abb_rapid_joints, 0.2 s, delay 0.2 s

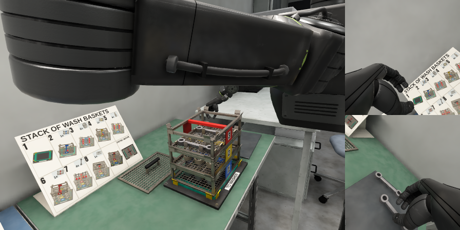R joints 20 68 -36 104 50 -46 30, 507 -363 137, 2 3 -100, 100 8 3, 15, tips 13 26 104, 20 54 105, 5 53 105, -8 34 55, -18 32 50. L joints 112 71 -98 120 54 -60 60, 560 278 435, 37 0 -93, -93 0 -37, 26, tips 13 -20 104, 20 -58 106, 5 -58 105, -8 -34 56, -18 -33 50. Torso joints 859. Base. Camera 44 579 502, 59 -75 -31, -80 -59 -8
T_ROB_R: MoveAbsJ [19.8,68.4,-35.8,103.8,49.9,-45.6,29.9], vmax, fine, tool0;
T_ROB_R: g_MoveTo 15.0;
T_ROB_R: Set_thumb [12.7,25.8,104.4];
T_ROB_R: Set_index [20.0,53.5,105.0];
T_ROB_R: Set_middle [4.8,53.4,105.4];
T_ROB_R: Set_ring [-8.5,34.2,55.2];
T_ROB_R: Set_little [-18.2,32.5,50.1];
T_ROB_L: MoveAbsJ [111.5,70.6,-98.4,119.6,53.6,-60.5,60.0], vmax, fine, tool0;
T_ROB_L: g_MoveTo 25.6;
T_ROB_L: Set_thumb [12.9,-20.2,104.1];
T_ROB_L: Set_index [20.4,-58.5,105.6];
T_ROB_L: Set_middle [5.1,-58.2,105.1];
T_ROB_L: Set_ring [-8.4,-34.1,56.0];
T_ROB_L: Set_little [-17.8,-33.1,49.8];
Set_torso [859.0];
Set_base [0.0,0.0,0.0];

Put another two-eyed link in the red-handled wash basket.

T_ROB_R: MoveAbsJ [32.6,50.4,-39.7,76.8,45.3,-53.8,25.1], vmax, fine, tool0;
T_ROB_R: g_MoveTo 14.7;
T_ROB_R: Set_thumb [11.9,26.2,104.4];
T_ROB_R: Set_middle [4.8,53.1,105.3];
T_ROB_R: Set_ring [-8.5,34.4,54.8];
T_ROB_R: Set_little [-18.0,32.5,50.2];
T_ROB_L: MoveAbsJ [111.6,70.8,-98.3,119.8,53.7,-60.5,60.0], vmax, fine, tool0;
T_ROB_L: g_MoveTo 25.4;
T_ROB_L: Set_thumb [12.9,-20.2,104.9];
T_ROB_L: Set_index [20.3,-58.0,105.1];
T_ROB_L: Set_middle [5.1,-58.4,105.1];
T_ROB_L: Set_ring [-8.5,-34.2,55.8];
T_ROB_L: Set_little [-17.2,-32.5,49.4];
Set_base [-0.1,0.0,0.0];
